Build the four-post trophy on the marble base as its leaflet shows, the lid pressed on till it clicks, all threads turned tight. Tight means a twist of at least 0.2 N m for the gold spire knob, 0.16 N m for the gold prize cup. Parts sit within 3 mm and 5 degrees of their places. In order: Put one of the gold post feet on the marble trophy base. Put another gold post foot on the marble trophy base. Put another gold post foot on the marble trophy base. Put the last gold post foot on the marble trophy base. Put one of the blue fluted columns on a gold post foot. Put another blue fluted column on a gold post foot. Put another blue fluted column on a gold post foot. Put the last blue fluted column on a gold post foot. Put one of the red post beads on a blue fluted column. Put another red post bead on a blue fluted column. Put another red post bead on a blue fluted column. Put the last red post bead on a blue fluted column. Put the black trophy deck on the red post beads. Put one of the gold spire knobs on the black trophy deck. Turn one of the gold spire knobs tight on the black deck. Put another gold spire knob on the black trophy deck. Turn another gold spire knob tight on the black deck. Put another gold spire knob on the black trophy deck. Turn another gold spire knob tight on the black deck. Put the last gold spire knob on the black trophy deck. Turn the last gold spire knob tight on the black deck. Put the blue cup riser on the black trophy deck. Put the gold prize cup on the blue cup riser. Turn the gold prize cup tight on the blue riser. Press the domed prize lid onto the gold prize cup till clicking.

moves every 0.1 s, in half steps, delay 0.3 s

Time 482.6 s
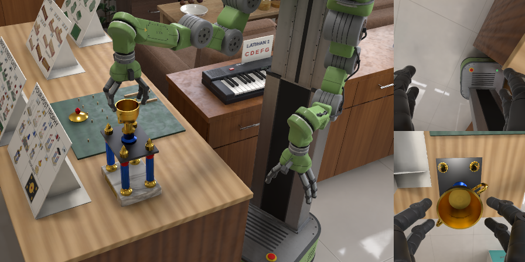C535 R450708583500600500576500565082t519451646i518549647m482549647r482451647e502668635 L584760545500600500422500562126t518574647i518426647m482426647r482574647e619721610

R501498502500386500500e498502500
R502500500500388500500e498504500
R502506500500388500500
R501510502498392500500e501500502
R501514502498404500500e501504502
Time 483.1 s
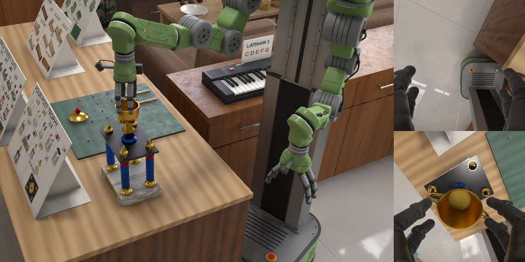C535 R450708583500600500478500597082t519451646i518549647m482549647r482451647e502669634 L584760545500600500422500562126t518574647i518426647m482426647r482574647e619722610

R501516502500422500500t500502500i500498500m500499500r500502500e502504500
R501520502500446500500t500507500i500492500m500493500r500508500
R502518500500468500500t500505500i500496500m500497500r500504500
R501510502500486500500t500504500i500495500m500495500r500505500
Rt500504500i500495500m500495500r500505500
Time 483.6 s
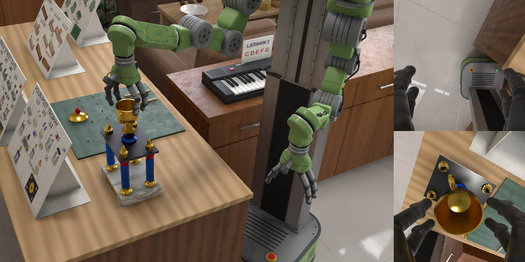C535 R450712583500600500411500545080t519452646i518548647m482548647r482452647e503669635 L584760545500600500422500562126t518574647i518426647m482426647r482574647e619722610

R501498502t500504500
Rt500504500i500496500m500495500r500501500
Ri500495500m500494500r500506500
Rt500509499i500487498m500486498r500515498
Rt500515498i500479496m500479496r500523496
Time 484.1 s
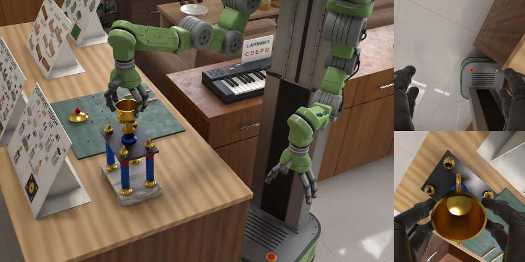C535 R450714583500600500407500536063t519460647i518539647m482540647r482458647e503670635 L584760545500600500422500562126t518574647i518426647m482426647r482574647e619722610

Rm500479496
hold
Rt499513498i500482497m500481497r500520497
Rt499512498i500483497m500482497r500519497
Rt499511498i500484497m500483497r500518497
R501496502500516502500
R501496502500558502500
R501498502500594500500m500482497r500519497
R501498502500606500500
R502496500500608500500
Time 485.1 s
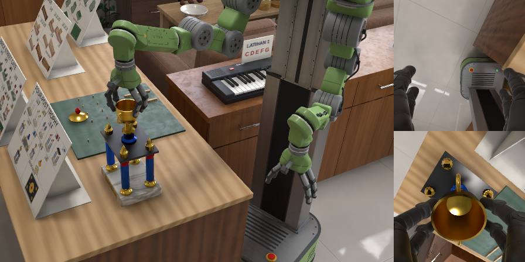C535 R450714583500600500415500553062t519461646i518538646m482540647r482459646e503671635 L584760545500600500422500562126t518574647i518426647m482426647r482574647e619722610

R502496500500608500500e497510495
R502498500500606500500e499502498
R502498500500606500500e500498498
R502496500500608500500e500496498
R502496500500608500500e500498498
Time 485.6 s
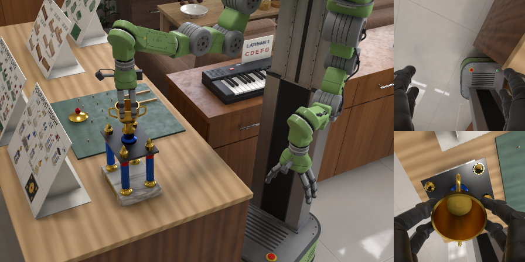C535 R450714583500600500501500600061t519461646i518538646m482540646r482460646e502675635 L583760546500600500422500562126t518574647i518426647m482426647r482574647e619722610

R502496499500608500500i500484498m500483498r500517498e499498496
R502496499502606500500e499498496
R502496499500606500500e499498496
R502498499500606500500t500509499r500516498e499498498
R502498499500606500500i500484498m500483498r500515498e499498498
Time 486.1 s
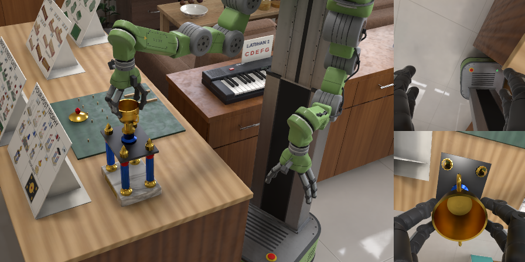C535 R450714583500600500587500550062t519462646i518539646m482541647r482460646e502675634 L583760546500600500422500562126t518574647i518426647m482426647r482574647e619722610

R502498499500608500500m500484498e499496498
R502498499500608500500m500483497r500514498
R500498498500606500500e499500498
R500498498500606500500e499496498
R500498498500608500500e499498498
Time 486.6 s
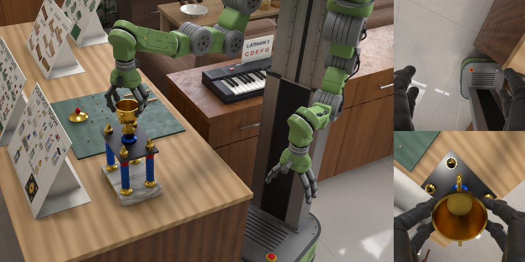C535 R450714583500600500588500452062t519462646i518539646m482541647r482460647e502676634 L584760546500600500422500562126t518574647i518426647m482426647r482574647e619722610

R500498500500608500500r500516498e499500498
R498498500500606500500t499511498i500484497m500483497r500518497e498500500
R498496500500594500500i500483497m500482497r500519497e498498500
R500496502500566502500t499512498e500496500
R500496502500544502500t499513498i500483497r500520497
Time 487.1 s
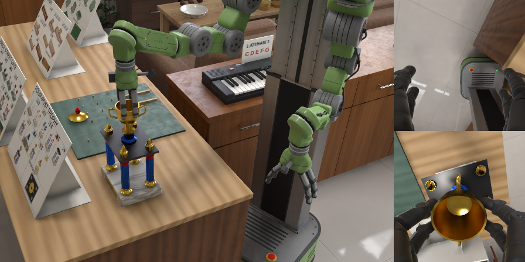C535 R450715583501600500504500400062t519461646i518538646m482540646r482459646e502676634 L584760545500600500422500562126t518574647i518426647m482426647r482574647e619721610

R500496502500536500500m500482497
R500496502500534500500e498498500
R500496502500532502500
R500496502500532502500e500496500 Le499502498
R500496502500532500500
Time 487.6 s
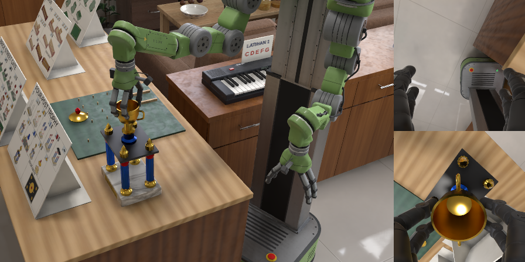C535 R450715583501600501457501410062t519461646i518538646m482539646r482459646e502676634 L584760545500600500422500562126t518574647i518426647m482426647r482574647e619721610

R500496502500532500500e498496500
R500496502500534500500
R500496502500534502500
R500496502500534502500e500498500 Le499502498
R500496502500534500500
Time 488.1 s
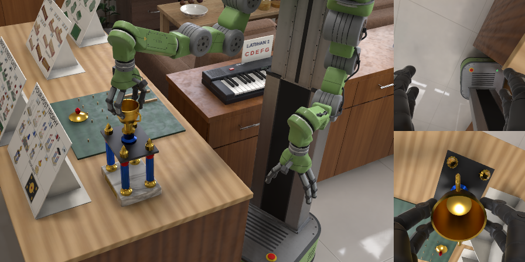C535 R450715583501600501431501427062t519461646i518538646m482540646r482459646e502675634 L584760545500600500422500562126t518574647i518426647m482426647r482574647e619721610

R500496502500534500500
R500496502500534502500e500500500 Le499502498
R501496502500534502500
R501496502500536500500e498496500 Le499502498
R499496504500538500500
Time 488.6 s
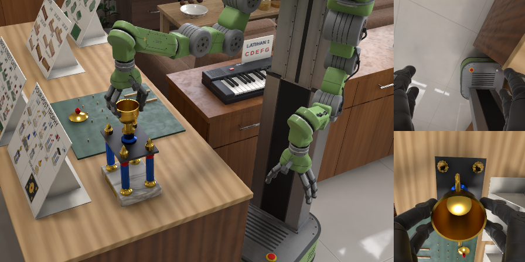C535 R450715583500600500412500453061t518460646i518538646m482539646r482459646e502676634 L584760545500600500422500562126t518574647i518426647m482426647r482574647e619722610

R501498504500488500500t500510498i500486497r500519497
hold
hold
hold
hold
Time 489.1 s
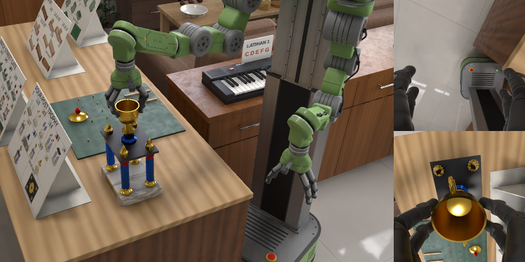C535 R450714582501600500409501458060t519462646i518537646m482540646r482459646e502675634 L584760545500600500422500562126t518574647i518426647m482426647r482574647e619722610

R501498504500506500500t500508499i500487498m500485498r500516498
R501498504500512500500t500507499i500489499m500487499r500514498
R501498504500510500500t500506499i500491499m500488499r500513498
hold
Rr500513499
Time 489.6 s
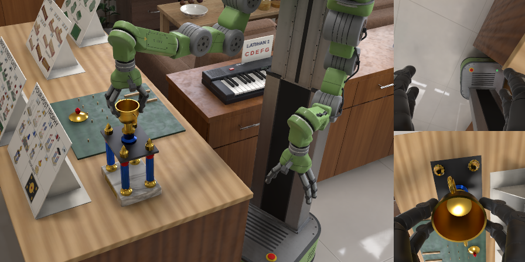C535 R450714582500600500407500463060t519462646i518537646m482540646r482459646e502675634 L584760545500600500422500562126t518574647i518426647m482426647r482574647e619722610

Ri500490499m500487499
Rt500507499i500489498m500486498r500515498
Rt500508499
R501498504500504500500
R501498504500508500500
R501498502500510500500
R501498502500508500500
Rt500507499i500490499m500487499r500514498
hold
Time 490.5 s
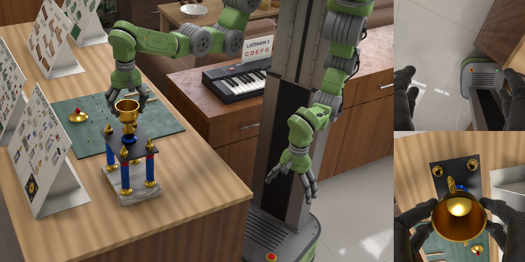C535 R450714582500600500406500466060t519462646i518537646m482540646r482459646e502676634 L584760545500600500422500562126t518574647i518426647m482426647r482574647e619722610

hold
R501498504500506500500
R501498504500510500500
hold
hold
hold
